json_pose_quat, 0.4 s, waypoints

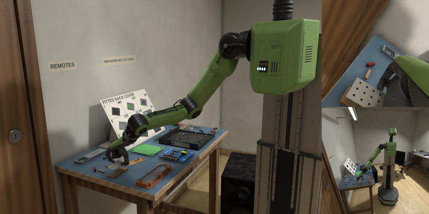R 435 -497 42, 0 -3 -100, 30 -95 3, 22, tips 17 21 107, 17 71 108, 6 44 65, -10 42 57. Base. Camera 1002 446 534, -64 -74 -22, -75 66 -3
{"arm": {"position": [0.435, -0.497, 0.042], "rotation": [0.013, 0.988, 0.153, -0.001], "gripper": 0.022, "thumb": [0.017, 0.021, 0.107], "index": [0.017, 0.071, 0.108], "middle": [0.006, 0.044, 0.065], "ring": [-0.010, 0.042, 0.057]}, "base": [0.000, 0.000, 0.000]}

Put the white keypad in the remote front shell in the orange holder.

{"arm": {"position": [0.399, -0.444, 0.085], "rotation": [0.017, 0.988, 0.153, -0.004], "gripper": 0.007, "thumb": [0.017, 0.025, 0.105], "index": [0.017, 0.066, 0.106], "middle": [0.006, 0.045, 0.063], "ring": [-0.010, 0.042, 0.056]}}
